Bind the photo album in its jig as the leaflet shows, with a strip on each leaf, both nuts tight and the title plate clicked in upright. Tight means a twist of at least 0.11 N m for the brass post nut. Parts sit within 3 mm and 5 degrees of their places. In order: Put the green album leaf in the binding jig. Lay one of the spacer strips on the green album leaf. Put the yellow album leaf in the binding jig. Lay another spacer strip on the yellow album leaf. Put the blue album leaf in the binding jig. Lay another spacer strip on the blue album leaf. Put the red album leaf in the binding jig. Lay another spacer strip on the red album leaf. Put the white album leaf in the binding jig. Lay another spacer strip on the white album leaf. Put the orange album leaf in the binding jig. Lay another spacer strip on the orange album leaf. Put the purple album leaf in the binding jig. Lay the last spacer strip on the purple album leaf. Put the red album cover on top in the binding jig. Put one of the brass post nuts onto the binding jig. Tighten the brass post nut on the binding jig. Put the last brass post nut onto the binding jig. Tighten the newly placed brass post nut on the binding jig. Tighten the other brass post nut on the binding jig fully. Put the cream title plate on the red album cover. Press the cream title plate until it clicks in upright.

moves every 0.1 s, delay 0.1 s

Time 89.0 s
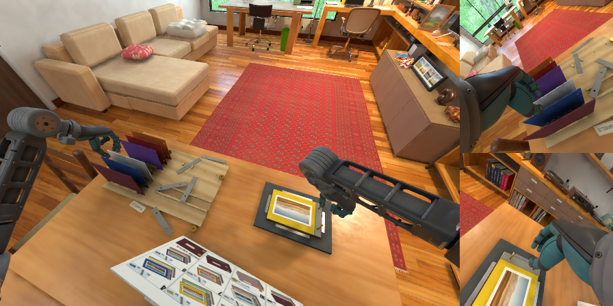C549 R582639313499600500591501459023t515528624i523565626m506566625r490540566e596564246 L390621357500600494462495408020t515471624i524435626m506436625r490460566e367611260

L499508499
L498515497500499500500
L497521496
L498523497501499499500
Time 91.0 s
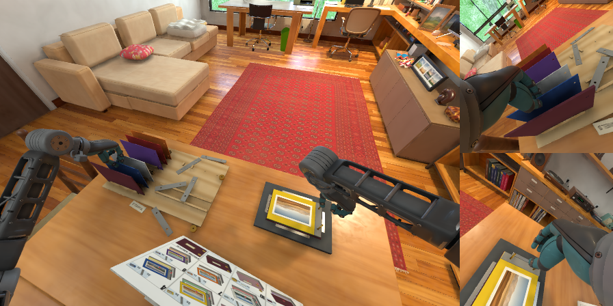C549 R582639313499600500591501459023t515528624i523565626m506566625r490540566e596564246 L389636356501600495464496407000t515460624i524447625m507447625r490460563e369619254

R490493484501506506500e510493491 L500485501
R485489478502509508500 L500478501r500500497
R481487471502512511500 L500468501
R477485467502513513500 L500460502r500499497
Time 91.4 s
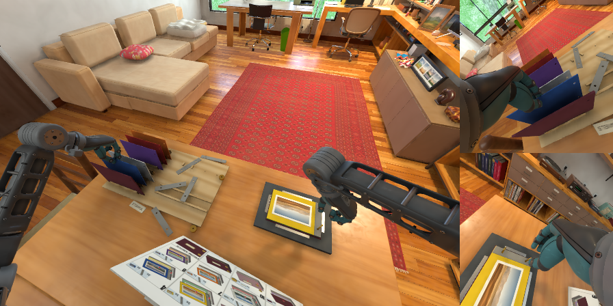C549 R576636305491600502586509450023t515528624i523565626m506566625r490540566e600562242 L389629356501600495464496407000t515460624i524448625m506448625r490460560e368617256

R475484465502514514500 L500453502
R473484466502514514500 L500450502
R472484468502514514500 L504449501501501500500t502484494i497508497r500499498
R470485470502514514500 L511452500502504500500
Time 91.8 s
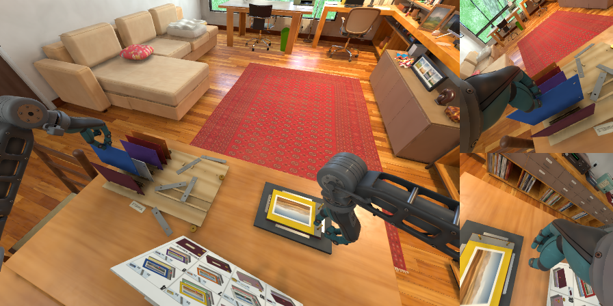C549 R565629291473596510571527435023t515528624i523565626m506566625r490540566e609561233 L389610357501600496463496407000t515460624i524448625m506448625r490459558e366607261

R468486471502514514500e513499481 L522458497505508500500
R466487473502514514500e512500482 L532464494508510500500
R464487476502514514500e510502485 L542473492510513499500
R462488478502514515500e508502487 L549481491511515499500
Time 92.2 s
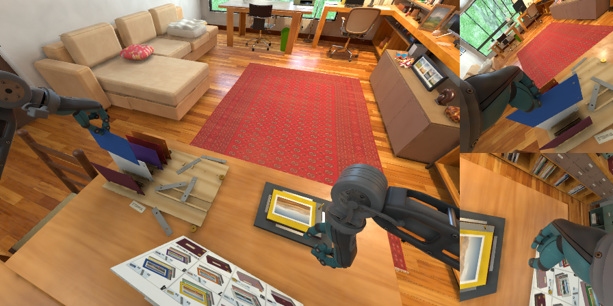C549 R551623280458589520550541424023t515528624i523565626m506566625r490540566e615561225 L400592356500600505453504412000t515459624i523447626m506448625r490458556e364599266

R460489481502514515500 L553493490511516499500
R459490485502514514500 L553502490511516499500
R458492490502514514500 L552513490511515499500
R456493494503514514500 L550521491512515499500
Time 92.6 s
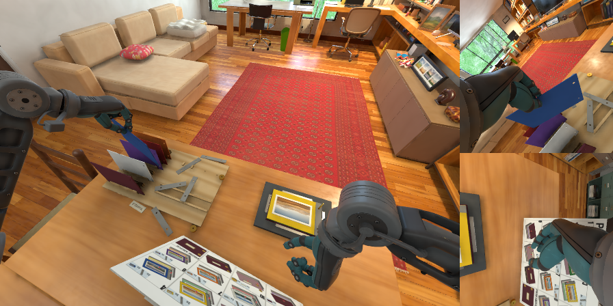C549 R534618273448579533525551418023t515528624i523565626m506566625r490540566e617562221 L422590352504598520434518427000t515459624i523447626m506448625r490458556e367602267

R456495499503514514500 L547530491511516498500
R456497504503514514500 L542534492511516499500
R456500510503514515500e492506514 L535535493510514499500
R457502515503514515500e489506517 L529532495509512499500
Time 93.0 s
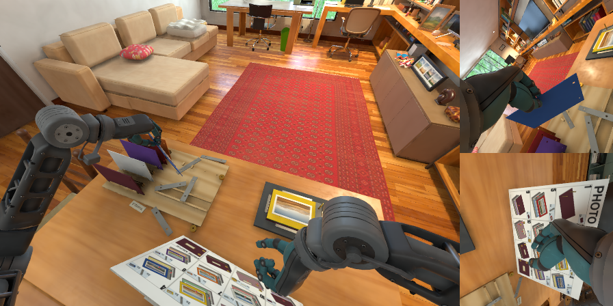C549 R516615274442566547498557418023t515528624i523565626m506566625r490540566e616564224 L441602350511593535421529447000t515459624i523447626m506448625r490458556e372615265

R459504519503514514500 L520524496506508499500
R461506522503514514500 L511515498504505500500
R462507526503514514500 L504507499
R464508528503514514500
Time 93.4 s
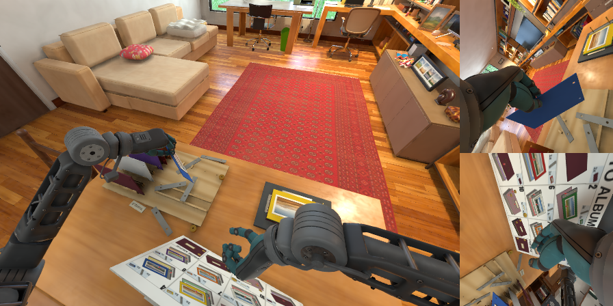C549 R499617282441553561470556423023t515528624i523565626m506566625r490540566e611567231 L448611348515590541416534458000t515459624i523447626m506448625r490458556e375622260

R466510530503513514500 L500500500500500499500
R469511533504514514500
R471512535504514514500e480509520
R472512536504514514500
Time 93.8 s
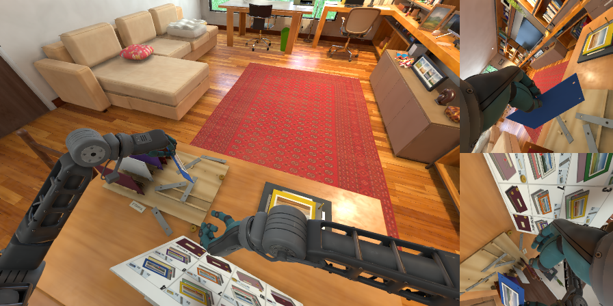C549 R485620295446539575445551434023t515528624i523565626m506566625r490540566e604572240 L449611348516590541416534458000t515459624i523447626m506448625r490458556e375623260

R474513537503514514500 Lt501485494i499509496m499507497r500499500
R476514536503513513500
R479513534503512512500
R482512529502511510500
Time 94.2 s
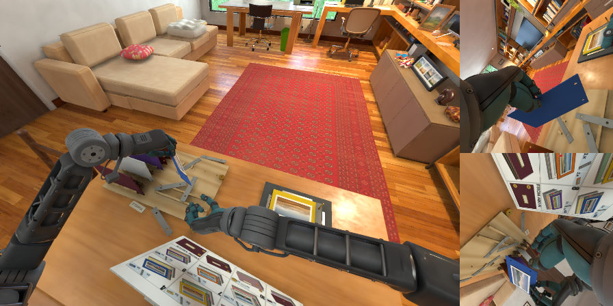C549 R475625311455527585425540448023t515528624i523565626m506566625r490540566e595581247 L449611348516590541416534458000t515459624i524448625m505447625r490457556e375623260

R488508521502508507500
R493505513502505505500
R497503507
hold
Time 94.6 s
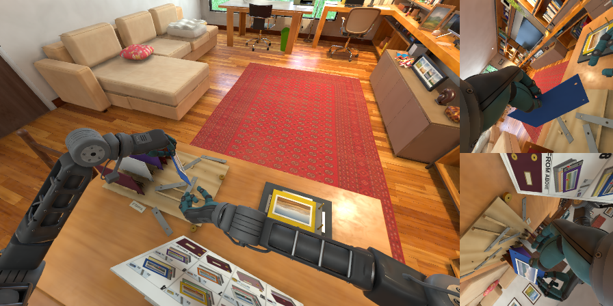C549 R471627319462522590416533457023t515528624i523565626m506566625r490540566e589598248 L449611348516590541416534458000t515459624i524448625m505447625r490457556e375623260

hold
R500501501500501500500
hold
hold
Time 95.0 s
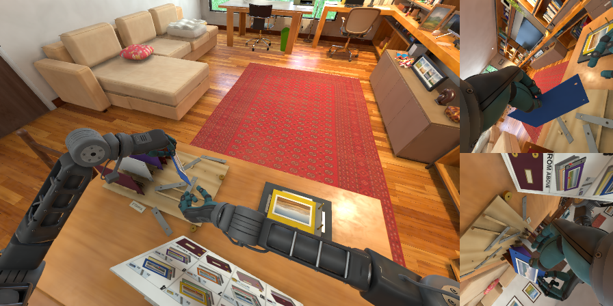C549 R471627319463521590416533457023t515528624i523565626m506566625r490540566e588599247 L449611348516590541416534458000t515459624i524448625m505447625r490457556e375623260

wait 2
R498501503499500501500e498495503
R495502507498500503500
R490504513496500505500
R486507517495500507500
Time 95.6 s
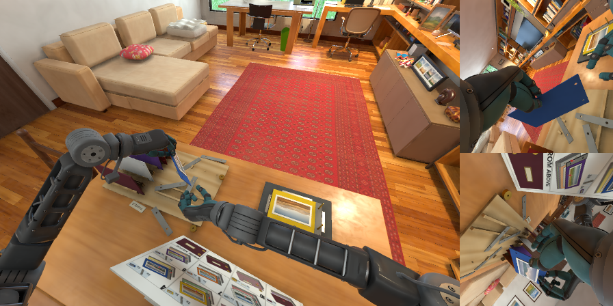C549 R470628321462522590415531457023t515528624i523565626m506566625r490540566e587599248 L449611348516590541416534458000t515459624i524448625m505447625r490457556e375623260

R486507519496500507500
R488506518497500505500
R491504516
R493503514t500506500i500494500m500496500
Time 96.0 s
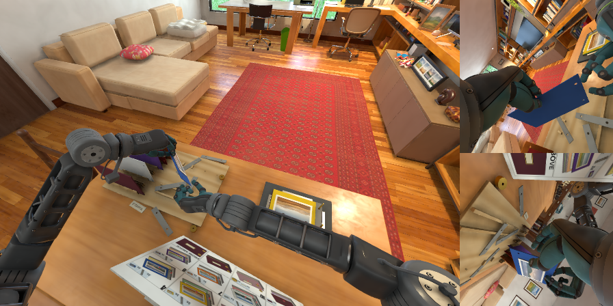C549 R464631328460524589413521455023t515528624i523565626m506566625r490540566e580595253 L449611348516590541416534458000t515459624i524448625m505447625r490457556e375623260

R496503510 Lm500508495
R498502506i500494500m500496500
R500501503t500504500i500494500m500495500
Rt500504500i500494500
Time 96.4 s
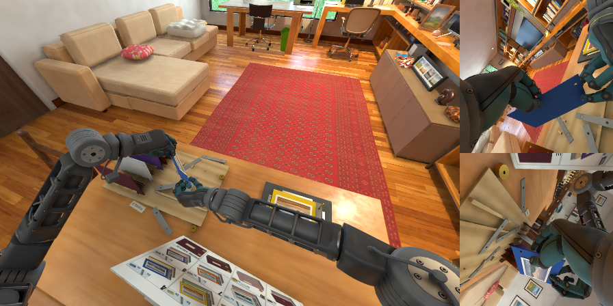C549 R462632332460524589413520455013t515533624i524560626m506562625r490540566e575589256 L449611348516590541416534458000t515459624i524448625m506447625r490457556e375623260

Rt500504500i500494500m500495500
Rt500504500i500494499m500495500
Rt500504500m500495500
Rt500504500i500498500m500495500
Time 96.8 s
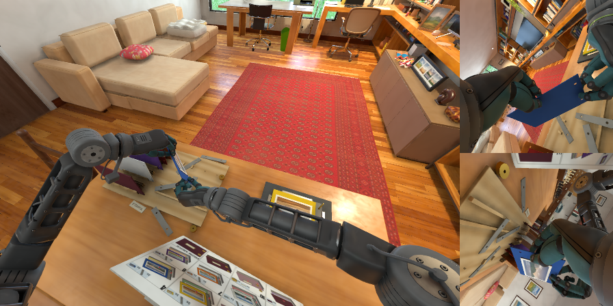C549 R462632332460524589413520455002t515537624i524553626m506556625r490540566e575589257 L449611348516590541416534458000t515459624i524448625m506447625r490457556e375623260

Rt500501500m500500499
Rt501507497i498495498m500498498r500500499
Rt501514495i498492497m500495497r500500497 Lt502489496i498506498m500506497
Rt502517493i498491496m499493497 Lt500496499i499502499m500502499
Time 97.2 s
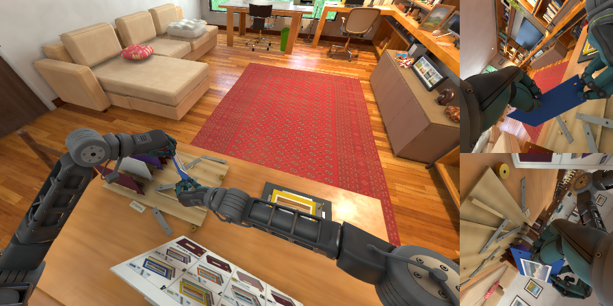C549 R462632332460524589413520455000t515538625i524552626m506554624r490540566e575589257 L449611348516590541416534458000t515459624i524448625m506447625r490457556e375623260

Ri498491496r500500497 Lt500501500i500499500m500499500
Rt502516494i497490496r500500497 Lt500503500i500497500m500497500
Lt500505500i500495500m500495500
Rr500500497 Lt500510500i500489500m500490500r500502504
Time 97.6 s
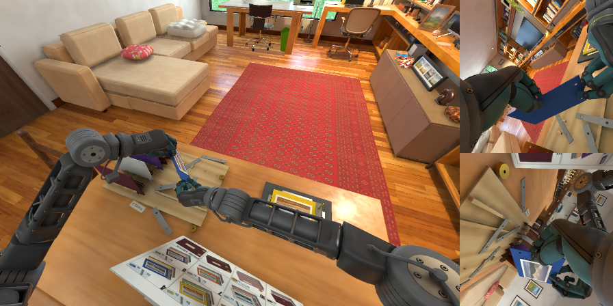C549 R462632332460524589413520455000t515540624i524551625m506553624r490540562e575589257 L449611348516590541416534458001t515462624i524446625m506445625r490457556e375623260

Li500491500r500501505
Rm500493496r500501497 Lr500501505
Lt500501500r500501506
hold
